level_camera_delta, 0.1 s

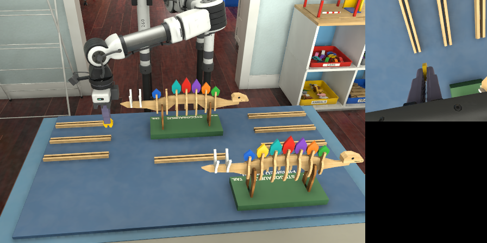R -233 592 825, -1 100 -1, -9 1 100, 5. Base. Camera 739, 0 59 81, 100 -1 0

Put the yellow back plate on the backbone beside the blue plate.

R541471528501500500495 B500500500
